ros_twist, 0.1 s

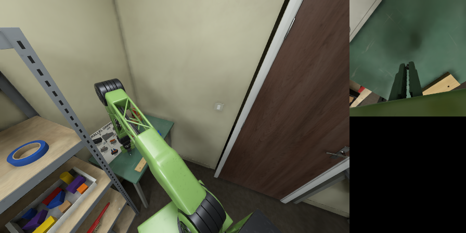R 794 145 31, 0 0 -100, 8 -100 0, 8. Base. Camera 12 148 1002, 66 -43 -61, -54 -84 0

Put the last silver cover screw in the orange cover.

twist: {linear: {x: 0.081, y: -0.175, z: 0.140}, angular: {x: -0.02, y: -0.03, z: -0.24}}
gripper: {position: 0.000}
cmd_vel: {linear: {x: 0.000, y: 0.000}, angular: {z: 0.00}}
